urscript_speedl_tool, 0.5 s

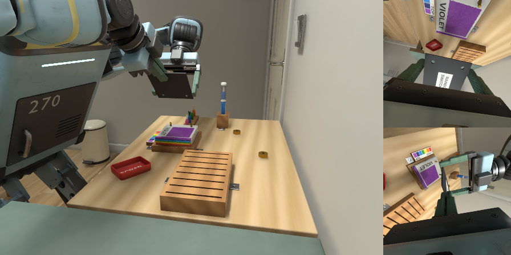R -75 95 677, 39 68 63, 15 -72 68, 2. L -51 149 740, -14 71 -69, 98 0 -20, 104. Base. Camera 320, -1 33 94, 100 2 0

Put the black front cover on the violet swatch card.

speedl(in_tool([0.000, 0.000, -0.001, 0.00, 0.00, 0.00]), a=5) # right
rq_move(215) # right
speedl(in_tool([0.002, 0.000, 0.000, 0.00, 0.00, 0.00]), a=5) # left
rq_move(38) # left
set_base([0.000, 0.000, 0.000])
